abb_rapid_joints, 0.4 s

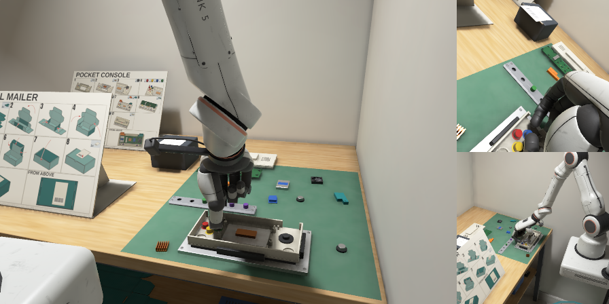R joints 31 31 130 -69 -30 43, 501 -142 826, -5 2 -100, 97 25 -4, 2, tips 24 50 154, 26 84 157, 9 61 104, -14 58 93, -30 56 83. Torso joints 595. Base. Camera -42 -303 1199, 91 21 -36, 21 -98 -4
MoveAbsJ [31.4,31.0,130.4,-69.0,-29.8,43.4], vmax, fine, tool0;
g_MoveTo 1.8;
Set_thumb [24.3,49.8,154.2];
Set_index [25.8,84.4,156.9];
Set_middle [8.6,61.2,103.9];
Set_ring [-14.0,57.5,92.6];
Set_little [-30.4,56.0,83.3];
Set_torso [595.0];
Set_base [0.0,0.0,0.0];

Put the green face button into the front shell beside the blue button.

MoveAbsJ [28.0,31.2,125.2,-80.6,-31.9,52.5], vmax, fine, tool0;
g_MoveTo 1.6;
Set_thumb [25.0,50.6,154.2];
Set_index [25.8,84.3,156.7];
Set_middle [8.4,61.4,105.3];
Set_ring [-14.0,57.5,93.0];
Set_little [-30.3,55.0,84.8];
